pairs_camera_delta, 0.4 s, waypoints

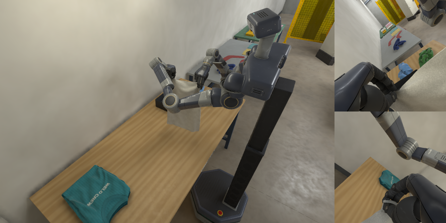R 226 -167 1248, -14 88 46, -55 32 -78, 0, tips 19 46 122, 25 56 125, 6 54 124, -10 43 56, -22 42 51. L 36 -245 1345, 15 60 78, -54 71 -44, 0, tips 17 -45 122, 21 -57 126, 4 -53 124, -10 -43 56, -22 -42 51. Base. Camera 1987, 0 -77 -64

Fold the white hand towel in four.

R: position x=+0 y=+0 z=+0 thumb thumb_x=+2 thumb_y=+30 thumb_z=-18 index index_x=-5 index_y=-20 index_z=-10 middle middle_x=-1 middle_y=-16 middle_z=-9 ring ring_x=+0 ring_y=+0 ring_z=+0 little little_x=+0 little_y=+0 little_z=+0 | L: position x=+0 y=+0 z=+0 rotation rx=+0.0 ry=+0.0 rz=+0.0 thumb thumb_x=+3 thumb_y=-29 thumb_z=-17 index index_x=-2 index_y=+21 index_z=-9 middle middle_x=+0 middle_y=+15 middle_z=-9 ring ring_x=+0 ring_y=+0 ring_z=+0 little little_x=+0 little_y=+0 little_z=+0 | base forward=+0 left=+0 turn_left=+0.0
